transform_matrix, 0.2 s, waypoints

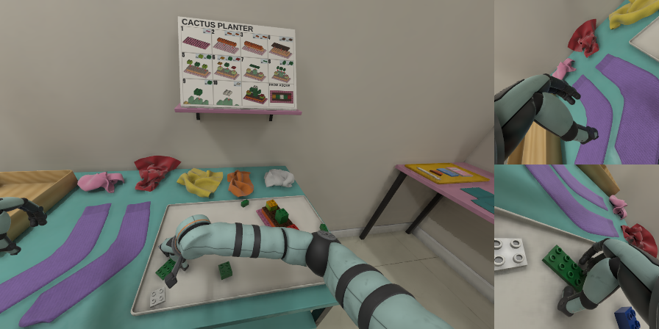R 514 87 2, 0 0 -100, 71 70 0, 27, tips 13 12 91, 13 67 91, 6 37 62. L 522 337 187, 0 0 -100, -100 -8 0, 53, tips 13 -6 104, 18 -72 106, 3 -72 105. Base. Head -15 18. Camera 209 -22 503, 83 -24 -51, -25 -97 6
right matrix: -0.702 0.712 -0.003 0.514 0.712 0.702 0.005 0.087 0.006 0.001 -1.000 0.002; gripper: 0.027; thumb: 0.013 0.012 0.091; index: 0.013 0.067 0.091; middle: 0.006 0.037 0.062
left matrix: 0.081 -0.997 0.001 0.522 -0.997 -0.081 -0.001 0.337 0.001 -0.001 -1.000 0.187; gripper: 0.053; thumb: 0.013 -0.006 0.104; index: 0.018 -0.072 0.106; middle: 0.003 -0.072 0.105
base: 0.000 0.000 0.000
head: -0.257 0.310

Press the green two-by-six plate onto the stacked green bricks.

right matrix: -0.702 0.712 -0.005 0.514 0.712 0.702 0.002 0.087 0.004 -0.002 -1.000 -0.003; index: 0.013 0.067 0.092; middle: 0.006 0.036 0.062
left matrix: 0.081 -0.997 0.001 0.522 -0.997 -0.081 0.000 0.337 0.000 -0.001 -1.000 0.186; thumb: 0.013 -0.007 0.105
head: -0.257 0.311
